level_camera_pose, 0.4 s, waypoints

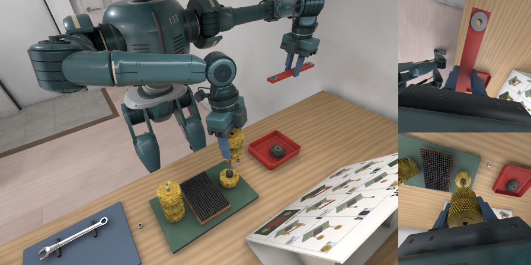R 65 385 375, 17 98 -12, 54 1 84, 56. L 322 344 706, 0 100 1, 53 1 -85, 28. Base. Camera 571, -4 66 75, 100 6 0
R516596344517598488554501584056 L580586426500600501553501415028 B500500500

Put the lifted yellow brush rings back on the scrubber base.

R516598344517598488554501584047 L580586426500600501553501415000
